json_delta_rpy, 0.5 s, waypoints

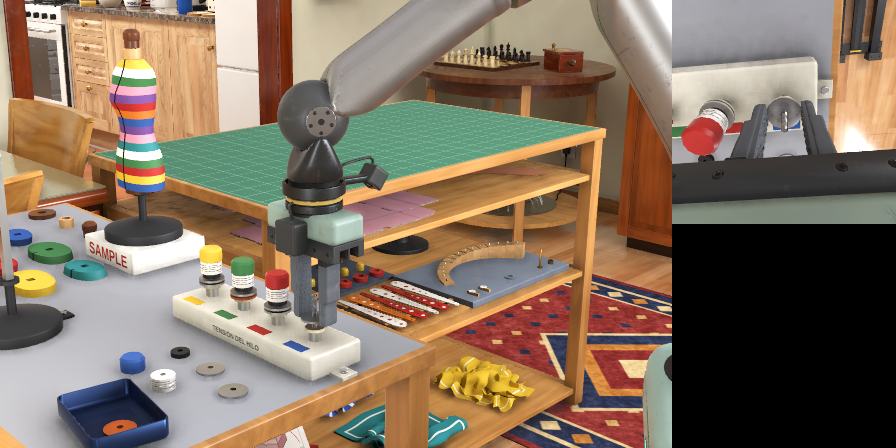R 513 136 66, 0 0 -100, -87 50 0, 31. Base. Camera 207 1084 465, 27 -92 -29, -96 -28 0

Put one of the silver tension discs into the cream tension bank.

{"arm": {"position": {"x": 0.1, "y": 0.1, "z": -8.1}, "rotation": {"roll": 0.0, "pitch": 0.0, "yaw": -0.1}, "grip": 0.00}, "base": {"forward": 0.0, "left": 0.1, "turn_left": 0.0}}
